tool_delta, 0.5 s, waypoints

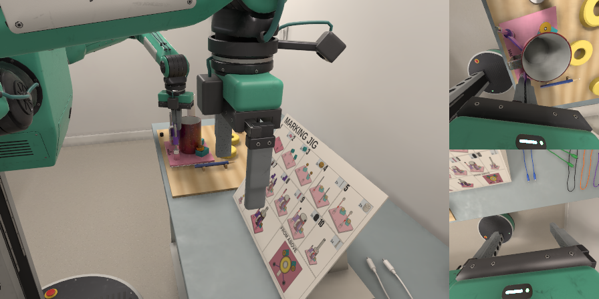R 19 195 341, 0 100 0, 27 0 -96, 110. L -156 438 1061, 0 100 0, 99 0 -16, 2. Base. Camera 579, 1 44 90, 100 -2 0

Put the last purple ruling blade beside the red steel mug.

R500500500500500500500 L500503523500501514498 B500500500
